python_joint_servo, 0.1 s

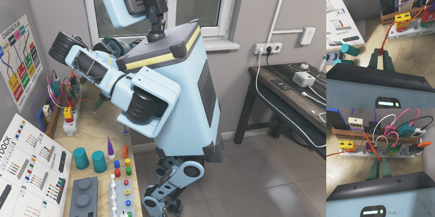R joints 90 35 -69 117 -135 85 29, 539 -99 1006, 59 17 -79, 61 -73 30, 10. L joints 133 -9 -121 119 -99 95 132, 379 51 960, 55 47 -69, 26 -88 -39, 15. Torso joints 454. Base. Camera -177 796 1580, 23 -78 -58, -96 -29 2
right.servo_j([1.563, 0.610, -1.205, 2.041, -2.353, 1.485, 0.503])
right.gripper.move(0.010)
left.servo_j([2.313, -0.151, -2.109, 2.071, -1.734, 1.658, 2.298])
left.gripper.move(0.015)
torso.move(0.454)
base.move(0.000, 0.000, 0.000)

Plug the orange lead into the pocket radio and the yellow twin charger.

right.servo_j([1.502, 0.495, -1.142, 2.012, -2.412, 1.442, 0.723])
right.gripper.move(0.000)
left.servo_j([2.326, -0.170, -2.177, 2.173, -1.868, 1.720, 2.686])
left.gripper.move(0.000)
